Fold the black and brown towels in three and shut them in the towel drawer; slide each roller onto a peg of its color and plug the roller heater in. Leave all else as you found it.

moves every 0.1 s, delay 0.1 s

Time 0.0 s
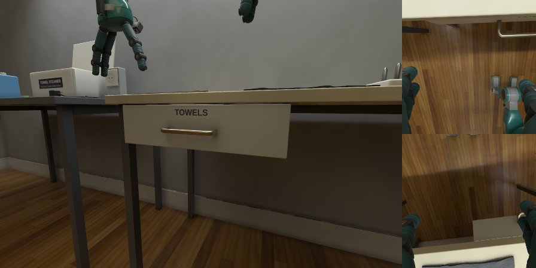C509 R533466314499600501411499545126t500425646i512574647m488574647e593429275 L450478364500600500590500456126t500575645i512426647m488426647e397447321 E527509

hold
R500499500 L500499500
R500495500e500501503 L500495500e500496500
R500490499e499501504 L500490499e500492499
R499487499e498497503 L500487499e500487498
R500484499e497494503 L500483500e500485499
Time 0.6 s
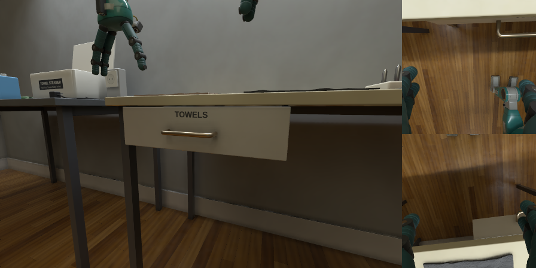C509 R533465313499600501411499545126t500425646i512574647m488574647e593431276 L450477364500600500590500456126t500575645i512426647m488426647e397446320 E527509

R499479500501500500500e497489502 L500480500e500481499
R500477500e496485500 L500478500500500500500e500478498
R500476500e495484500 L500476500e501479499
R500477500e495485500 L500477500e501480499
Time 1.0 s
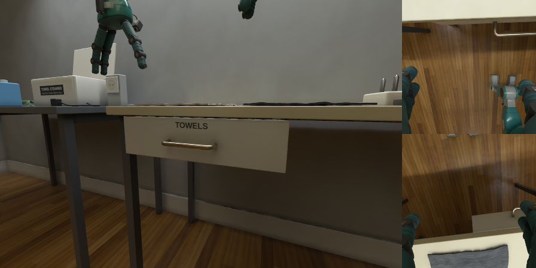C509 R533464313499600502411499545126t500425646i512574647m488574647e591434276 L450476364500600500590500456126t500575645i512426647m488426647e398446320 E527509

R500479500e496485500 L500480500500500500500e501481499
R500482500e497485499 L500481500e500481499
R500480500e497483499 L500480500e501481499
R500480500e497483499 L500480500e501481499
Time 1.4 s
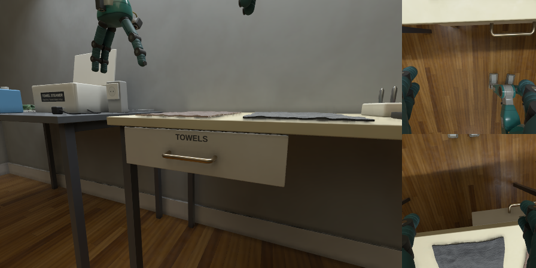C509 R532464313499600501411499545126t500425646i512574647m488574647e590436276 L450476364500600500590500456126t500575645i512426647m488426647e398446320 E527509

R500480500e497483499 L500480500e501481499
R500481500e497484499 L500481500e501481499
R500481500e497484499 L500481500e501482499
R500483500e498485499 L501483500e500484500
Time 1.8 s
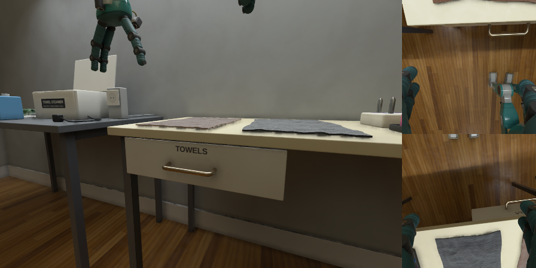C509 R532463313499600501411499545126t500425646i512574647m488574647e589437275 L449475364500600500590500456126t500575645i512426647m488426647e398446319 E527509

R500481500e497483499 L501481500e500482500
R500478500e497480498 L500478500e500480499
R500477500e496480498 L500476500e501479499
R500478500e496481498 L500478500e501480499
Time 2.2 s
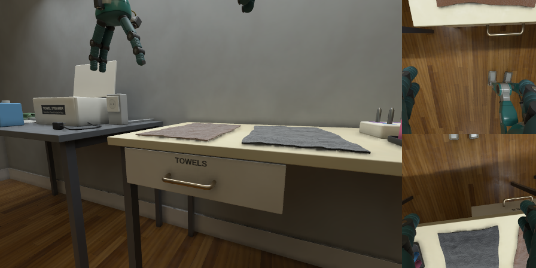C509 R532463312499600502411499545126t500425646i512574647m488574647e587437273 L449475363500600500590500456126t500575645i512426647m488426647e399446318 E527509

R500480500500500499500e497482498 L500480500e500482499
R500479500e497481498 L500479500501500499500e500481498
R500478500e497480497 L500479500e500480498
R500480499e498482497 L500480500e500480498
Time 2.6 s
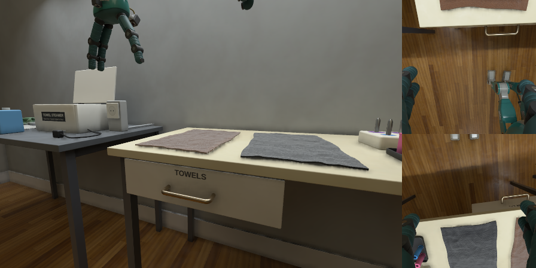C509 R531462311500600502411499545126t500425646i512574647m488574647e585438271 L449474362501600501590500456126t500575645i512426647m488426647e398446317 E527509

R499480499501500500500e498481496 L500480500e501478498
R500481500e497481496 L500480500e501479498
R500482500e497482496 L500482499e501481498
R500481500e496481495 L499481499e501481498
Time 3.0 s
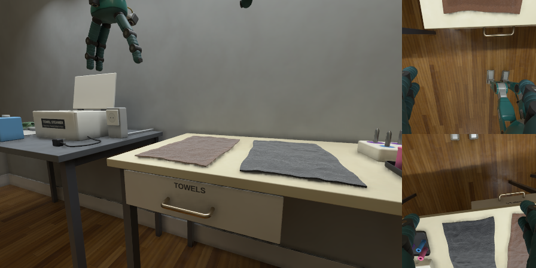C509 R531463310500600502411499545126t500425646i512574647m488574647e583439269 L448475361501600501590500456126t500575645i512426647m488426647e398447315 E527509

R500482499e496482495 L499482500e501482498
R500484499e496484495 L500484500e500482498
R499480500e495480493 L501480500e501478497
R499478500e493477491 L500478500e502476495
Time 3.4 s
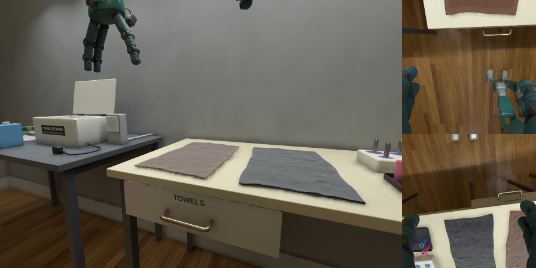C509 R530465309500600502411499545126t500425646i512574647m488574647e581441265 L447477360501600501590500456126t500575645i512426647m488426647e398448313 E527509

R500481499e493480491 L500481499e502479495
R501485500e492483491 L500485500e503481496
R501486501500500500500e491483488 L500487501e504481494
R501491502e491486488 L501492501e505485495
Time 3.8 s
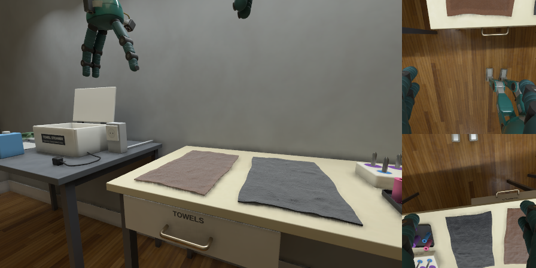C509 R530469308500600502411499545126t500425646i512574647m488574647e577444260 L447481359501600501590500456126t500575645i512426647m488426647e399452309 E527509

R501497502499500501500e493493493 L501497501499500501500e505493498
R501503503 L501503502498500501500e505501502
R501502503499500500500 L501503502
hold
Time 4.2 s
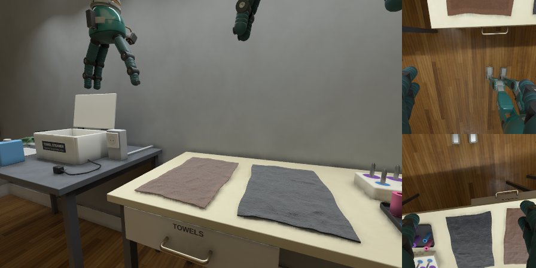C509 R530475308499600501411499545126t500425646i512574647m488574647e575450258 L447487359500600499590500456126t500575645i512426647m488426647e401457309 E527509

R499496498 L499495499
hold
hold
E488510
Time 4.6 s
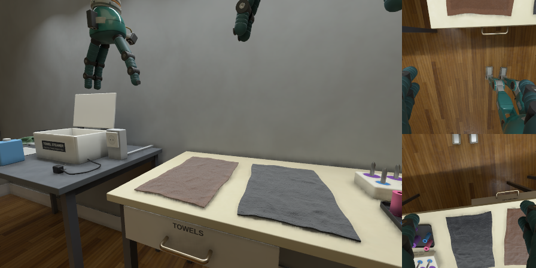C509 R530474308499600500411499545126t500425646i512574647m488574647e575449258 L447486359500600499590500456126t500575645i512426647m488426647e401456309 E527509

E462530
E431555
E411570
E411570
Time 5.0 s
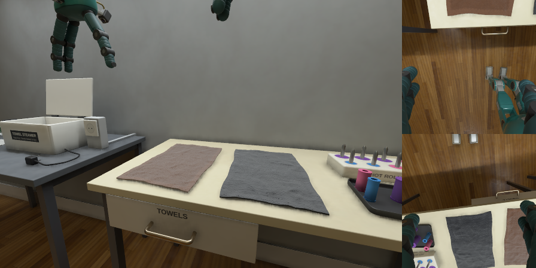C517 R516471312499600500404499528126t500425646i512574647m488574647e569447270 L425483347500600499596500473126t500575645i512426647m488426647e388454289 E516517

E434552
hold
hold
hold
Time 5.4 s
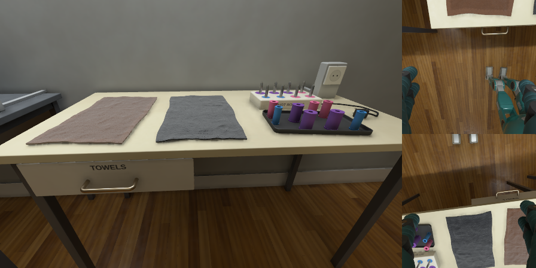C529 R493467313499600500400499501126t500425646i512574647m488574647e555442288 L396479322500600499600500500126t500575645i512426647m488426647e376449257 E501529

hold
hold
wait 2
R502502501500497500500 L503501500500497500500
R504505503500493500500e506499500 L506503501500493500500t500499500i500501500m500501500
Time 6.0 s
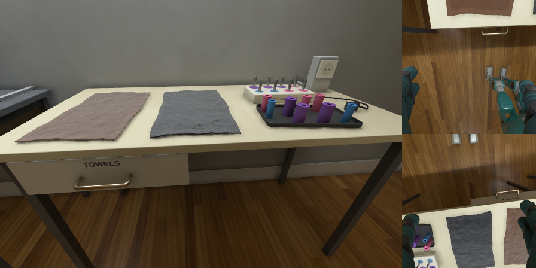C530 R492467313499600500400499499126t500425646i512574647m488574647e555442288 L395479321500600500600500501126t500575645i512426647m488426647e376449256 E500530

R506509505500490500500t500506503i500495502m500495502e510497499 L510506503500490500500t500494503i500505502m500505502e502495500
R508511506500487500500t500502500i500498500m500498500e512497499 L512508503500487500500t500498500i500502500m500502500e502492500
R509512506500485500500t500512504i500491503m500491503e512497499 L513507503500485500500t500490503i500508502m500508502
R508513506500485500500t500500498i500500499m500500499e511498499 L513508503500485500500t500500498i500500499m500500499
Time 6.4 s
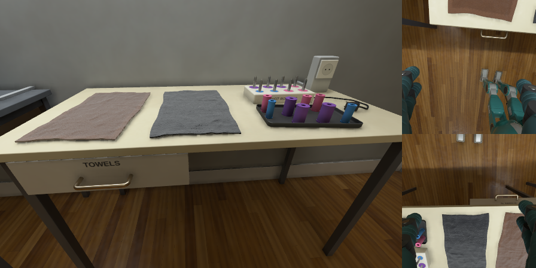C530 R495471316499600500402499482125t500429647i512571648m488571648e560441288 L400482322500600499598500518125t500571647i512429647m488429647e377448256 E500530

R508513507500485500500t500510503i500492502m500492502e511497498 L513508503501486500500t500490502i500508502m500508502
R509514507500486500500t500496497i500502498m500502498e510497499 L512509503500486500500t500503498i500498499m500498499
R509513507500486500500t500508501i500494501m500494501e510497499 L513509503500485500500t500495501i500505501m500505501
R509512507500485500500t500495497i500503498m500503498e508498499 L513508503500485499500t500505498i500496498m500496498
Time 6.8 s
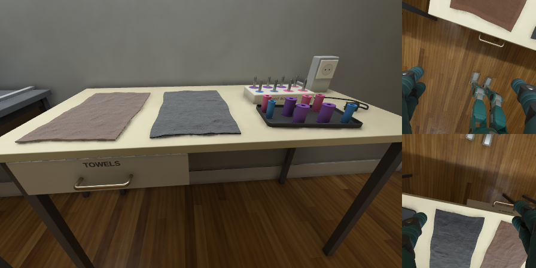C530 R499478319500600500408500461116t500434648i512566648m488566648e564440288 L405486324500600500592501540116t500567647i512433648m488433648e378449258 E500530

R508512507500485500500e508502500 L513508503500486499500t500498500i500501500m500501500
R508513507500485500500t500496498e507506501 L513508503500486500500t500503499i500496499m500496499
R509514507500485500500t500499499i500501499m500501499 L513510504500485500500t500502499i500499499m500499499
R509511506500486500500 L512507504500486500500t500501499i500498499m500498499
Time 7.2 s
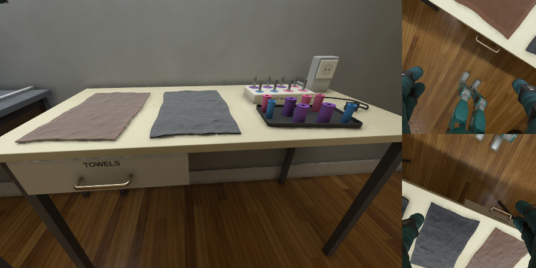C530 R502483322500600500419500441120t500431646i512568647m488568647e568443288 L411490325500600500581500559118t500567647i512432647m488432647e380450261 E500530

R507510505500489500500 L510507502500489500500t500495501i500503501m500503501
R504508504500492500500 L507505501500492500500t500500499i500501500m500501500
R501503502 L504502501500496500500
R500501501500499500500 Lt500503499
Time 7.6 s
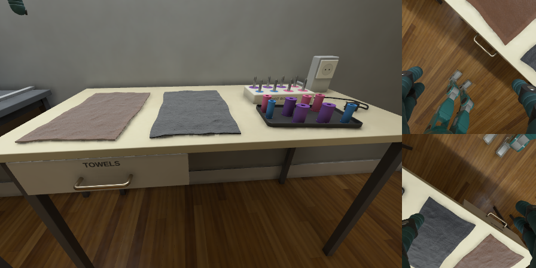C530 R505487324500600500429500429119t500432645i512568646m488568646e569445288 L415492326500600500571500571116t500566646i512433647m488433647e381450262 E500530

R500500500
hold
hold
B507499501
B518499503
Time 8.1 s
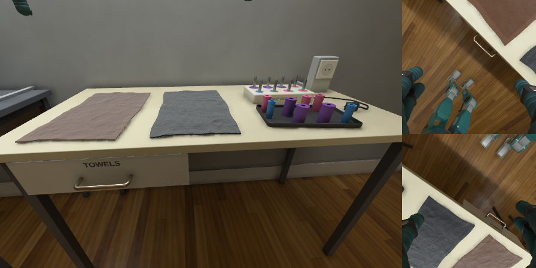C530 R505487324500600500429500429119t500432645i512568646m488568646e569445289 L415492326500600500571500571119t500569645i512433647m488433647e381450263 E500530

B531498506
L500503505 B543497508
B552496509
B558495510
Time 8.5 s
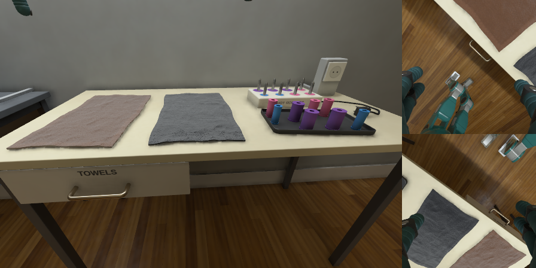C530 R505487324500600500429500429119t500432645i512568646m488568646e569445292 L415493326500600500571500571119t500569645i512433647m488433647e381451265 E500530

B561495511
B562496512
B561496511
B555496510
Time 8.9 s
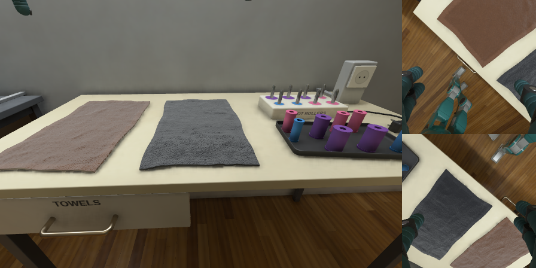C530 R505487324500600500429500429119t500432645i512568646m488568646e569445289 L415492326500600500571500571119t500569645i512433647m488433647e381450262 E500530

B548496509
B538497507
B526498505
B514499502
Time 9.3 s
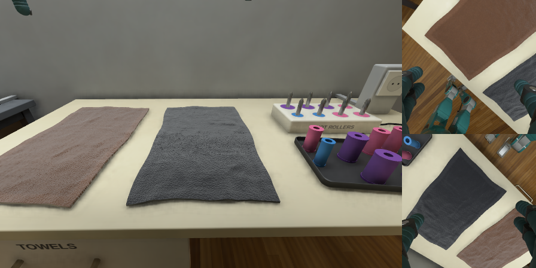C530 R505487324500600500429500429119t500432645i512568646m488568646e569445289 L415492326500600500571500571119t500569645i512433647m488433647e381450263 E500530

hold
hold
hold
hold
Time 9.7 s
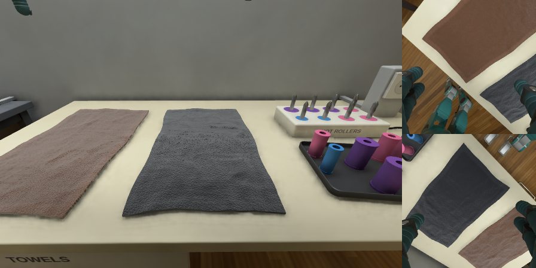C530 R505487324500600500429500429119t500432645i512568646m488568646e569445289 L415492326500600500571500571119t500569645i512433647m488433647e381450263 E500530

L500501501500499500500
hold
hold
hold
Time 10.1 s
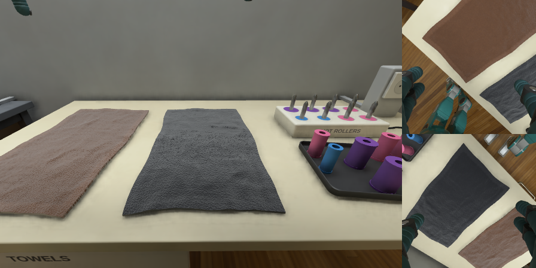C530 R505487324500600500429500429119t500432645i512568646m488568646e569445288 L415492326500600500570500571119t500569645i512433647m488433647e381450262 E500530

hold
hold
R500505501499500500500e500508504 L500505501499500500500
R500514502498500500500e500526512 L500514501498500500500e497517507
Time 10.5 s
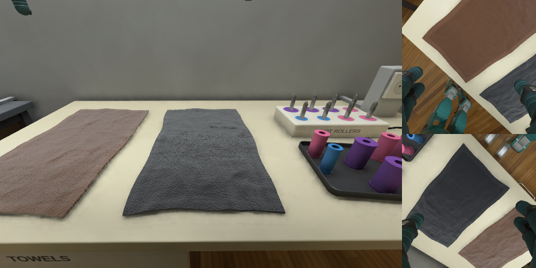C530 R505487324500600500429500429119t500432645i512568646m488568646e569446289 L415492326500600500570500571119t500569645i512433647m488433647e381451262 E500530

R500525502e501544521 L500524502498500500500e494531511
R499529502499500500500e502550523 L499529502499500500500e491537511
R500527501e502548520 L499527500e491537508
R500518499e500538516 L500519499e493531506
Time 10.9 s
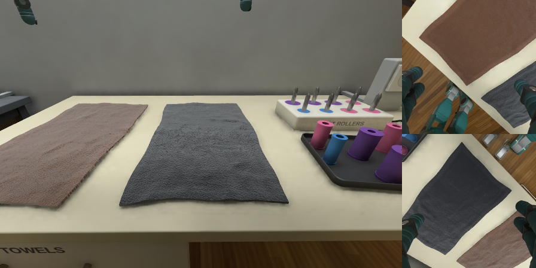C530 R505490325500600497429497429119t500432645i512568646m488568646e570458298 L415495327500600497570502571119t500569645i512433647m488433647e378457267 E500530

R500515498e499532513 L500515499e495528506
R500516499e498530512 L500516499e496528505
R500516500501500500500e499526510 L499515500501500500500e496528504
R500515499e501521508 L500515499e497527504
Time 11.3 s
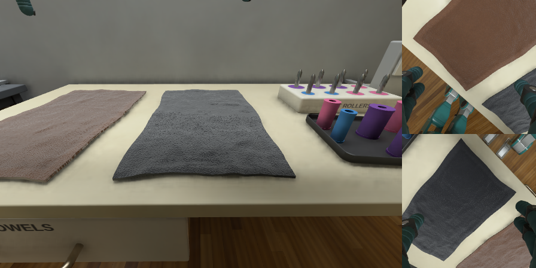C530 R505486326499600498429498429119t500432645i512568646m488568646e570459305 L415491328500600498570501571119t500569645i512433647m488433647e376457271 E500530

R500513498501500500500e501517507 L500514498501500500500e498527504
R500511498e500515506 L500511499e499528506
R500505499501500500500e499509504 L500504500501500500500e500521506
R500499500 L500499500e500509502
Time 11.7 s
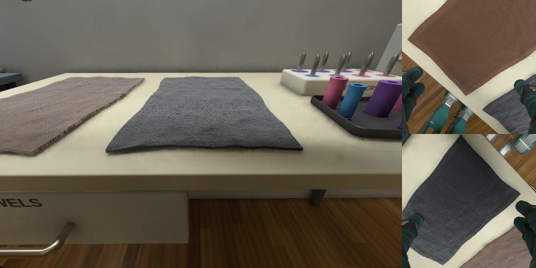C530 R505481327499600499429499429119t500432645i512568646m488568646e570455309 L415485330500600500570500571119t500569645i512433647m488433647e375457275 E500530

hold
hold
hold
R500502500t500501500i500499500m500499500 L502502500t500499500
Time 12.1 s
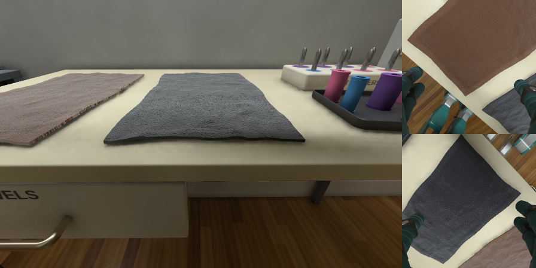C530 R505479327499600500429499429119t500432645i512568646m488568646e570454309 L415484330500600500570500571119t500569645i512433647m488433647e375457275 E500530

R502506498500497500500t500504501i500497501m500497501 L508505497500497500500t500495501i500502500m500502500e501498501
R505511495500494500500t500514503i500489503m500489503e511500498 L515510494500494500500t500484503i500511502m500511502e499494500
R509517493500491500500t500504500i500495500m500495500e517500497 L524515492500491500500t500495500i500504500m500504500e501492501
R511522491500488500500t500501499i500493499m500493499e520501496 L532519489500488500500i500503499m500503499e502496505
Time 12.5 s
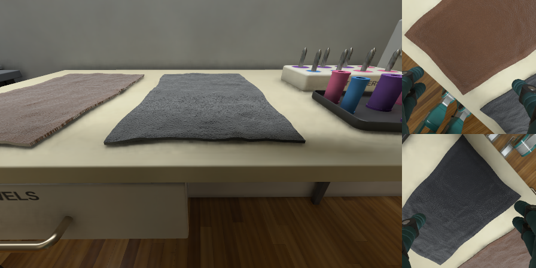C530 R506482326499600500434500425106t500439647i512562648m488562648e574454308 L420487328500600500566500575105t500560647i512438648m488438648e375455275 E500530

R511524490500487500500t500497498i500500498m500500498e519503496 L535520488500487500500i500501499m500501499
R511523490500487500500t500504499i500498499m500498499e519500495 L534520488499487499500t500497499i500506499m500506499
R512524489499487500500t500509500i500496500m500496500e520499494 L534521488499487499500t500494500i500503500m500503500
R512523490499487500500t500507500i500491500m500491500e518499494 L534520487499487500500t500483501i500514501m500514501
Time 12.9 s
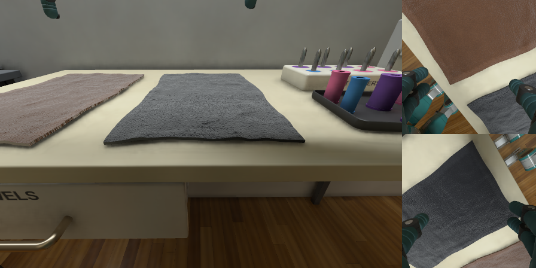C530 R511492322500600501449500414101t500440645i512559646m488559646e583454306 L435496323500600500550500587100t500560646i512442647m488442647e379457279 E500530

R512523490500487500500t500507501i500496501m500496501e516505495 L535521487500487500500t500496500i500505500m500505500
R511523490500487500500t500513501i500488501m500488501e514511496 L535521488500487499500t500494500i500507500m500507500
R511524490499487500500t500498500i500497500m500497500e514513496 L535521488499487499500t500497499i500503499m500503499
R511523490499487500500t500503499i500491499m500491499 L534520488499487500500t500494499i500507499m500507499
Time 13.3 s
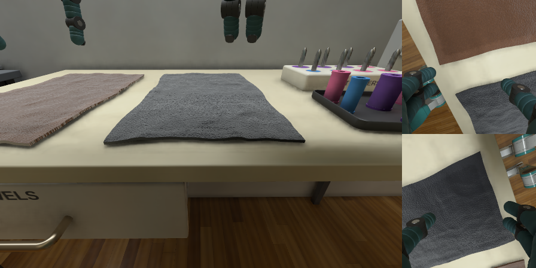C530 R516503317500600500468500405080t500452646i512549647m488549647e590458304 L450505318500600500532500595084t500551646i512450647m488450647e385462287 E500530

R511523490500487500500t500505499i500492499m500492499 L534520488500487500500t500493500i500510500m500510500
R512523490500487500500t500509500 L535519488500487499500t500492500
R512524489500487500500t500509500i500495500m500495500 L534520488500487500500t500493500
R511523490500488500500t500508500i500495500m500495500 L533520488499488500500t500494500i500505500m500505500
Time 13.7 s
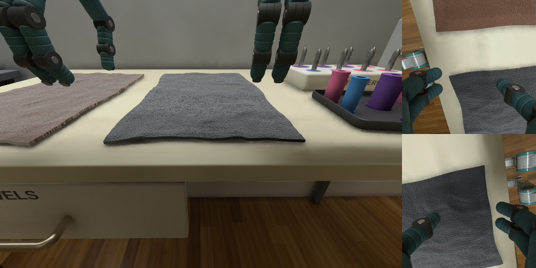C530 R521513313500600500487500401068t500456646i512541646m488541646e596463301 L465513313500600500513500599066t500542646i512459647m488459647e395468296 E500530

R508518492500490500500t500509499i500495500m500495500 L527516490499490500500t500496500i500505500m500505500
R506513494500493500500t500505500i500495500m500495500 L519512493500492500500t500495500i500505500m500505500
R503507497500496500500t500502500i500498500m500498500 L510506496t500497500i500502500m500502500
R501502499t500514497i500489498m500489498 L503502498500499499500t500484497i500512498m500512498
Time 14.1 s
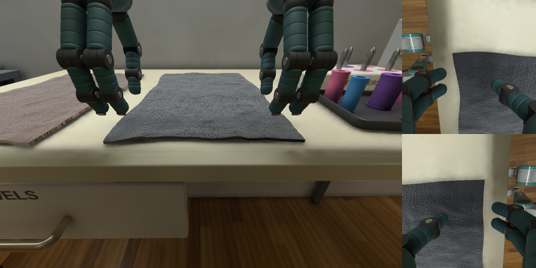C530 R525520310500600500500500400054t500464645i512536646m488536646e599467300 L475520309499600500500500600055t500537646i512464647m488464647e403472300 E500530

Rt500501500i500497500m500497500 L500500500t500498500i500503500m500502500
Rt500512498i500490499m500490499 Lt500486497i500512498m500512498
Rt500494501i500503501m500503501 Lt500506501i500497501m500497501
Rt500495501
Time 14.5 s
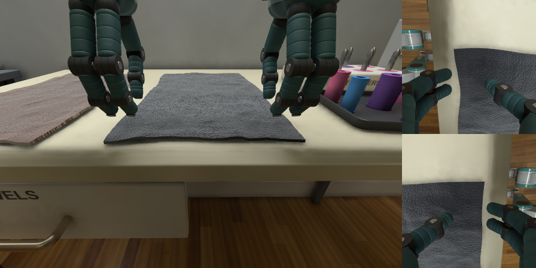C530 R525520310500600500501500400039t500473644i512529646m488529646e599467300 L476520309500600500499500600036t500526644i512473646m488472646e403472300 E500530

Li500494501m500494501
hold
R500501500
R500503501 L500503501
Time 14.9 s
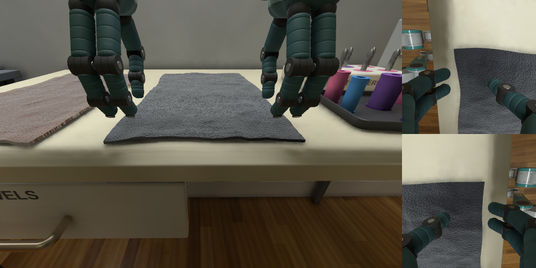C530 R525520310500600500501500400050t500466646i512533646m488533646e599467300 L476520309500600500499500600049t500534645i512468647m488467647e403472300 E500530

R501507502 L499507503
R501511504 L499511504
R501513504 L499513505
R501514505 L499514505
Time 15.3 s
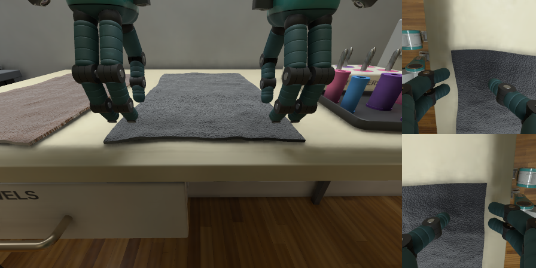C530 R525523311500600500501500400050t500466646i512533647m488533646e599469299 L475523310500600500500500600050t500534645i512467647m488467647e402474299 E500530

R501514505 L499514505
R501512504 L499511504
R500508502 L499508503
R500504501 L500504501
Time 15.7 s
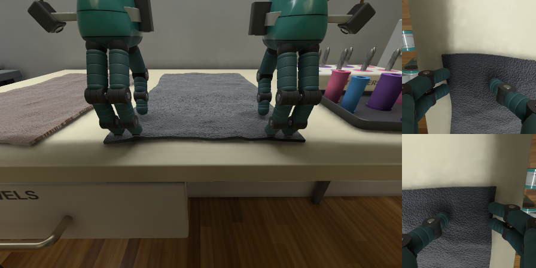C530 R525529313500600500501500400050t500466646i512533647m488533647e599472299 L475529312500600500500500600050t500534645i512467647m488467647e402477299 E500530

hold
hold
hold
L500501500
R500502500 L500502500
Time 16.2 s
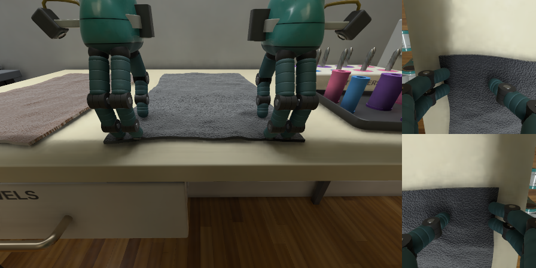C530 R525529313500600500501500400050t500466646i512533646m488533646e599472299 L475529312500600500500500600050t500534645i512467647m488467647e402477299 E500530

R500503500 L500503500
R500503500 L500503500
R500503500 L500503500
L500503500
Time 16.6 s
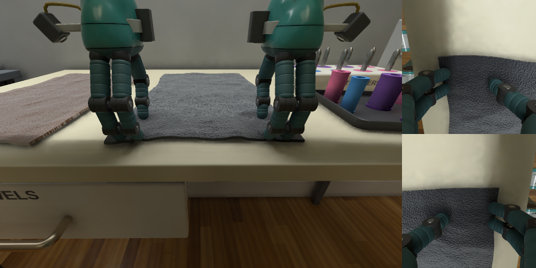C530 R525530313500600500501500400050t500466646i512533646m488533646e599472299 L475530312500600500500500600049t500534645i512468647m488467647e402478299 E500530

R500503500 L500503501i500499500
L500503501
hold
L500503500
hold
hold
Lt500501501
Ri500500501
Li500499501m500499500
hold
Rm500500501 Li500498501
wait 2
Rt500507499i500495499m500495499 Lt500494499i500504500m500504500
Rt500520494i500484496m500485496 Lt500482495i500513497m500513497
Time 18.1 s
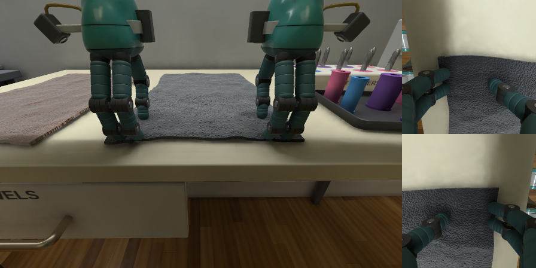C530 R525530313500600500501500400049t500467645i512532647m488532647e599472299 L475530312500600500500500600049t500533646i512468647m488467646e402478299 E500530

Rt500532489i500475493m500475493 Lt500471490i500522494m500521495
Rt500527490i500478494m500478494 Lt500475491i500521494m500520495
Rt500513497i500488498m500488498 Lt500488497i500512498m500512498
R500501500t500500503i500496501m500497501 L500501500t500519507i500488504m500489504
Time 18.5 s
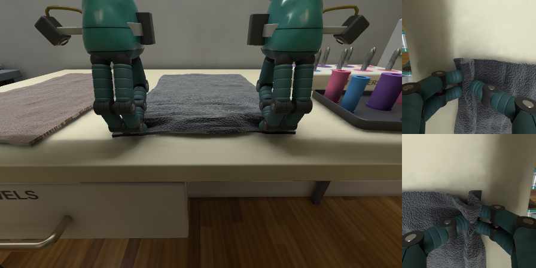C530 R525530313500600500501500400002t500493638i512512642m488512642e599473299 L475531312500600500500500600002t500507638i512488642m488487642e402478299 E500530

R500502500t500496504i500499502m500500502 Lt500526508i500481505m500482505
R500500500 L500500500t500523506i500479505m500481504
Rt500498502i500498500m500499501 Lt500514503i500483503m500485503
Rt500500501i500498500 Lt500509502m500489502
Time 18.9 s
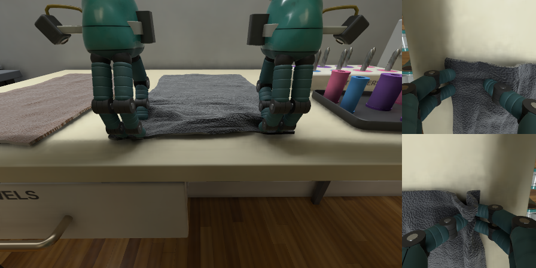C530 R525530313500600500501500400005t500490641i512512644m488512644e599473299 L475531312500600500500500600038t500528645i512473646m488473646e402478299 E500530

Rt500501501m500498500 Li500489502
Ri500498500m500498500 Lt500508501m500495501
Rt500500501 Lm500504499
Rt500499501i500499501m500499501 Li500492502m500506499
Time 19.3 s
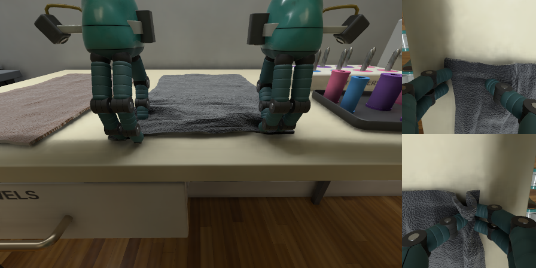C530 R525530313500600500501500400004t500490642i512511644m488511644e599473299 L475531312500600500500500600044t500530646i512471647m488466648e402478299 E500530

Rt500495502i500504501m500504501 Lm500506499
Rt500487503i500511502m500511502
Rt500483503i500515502m500515502 Lt500506501
Rt500484502i500514501m500514501 Li500492502
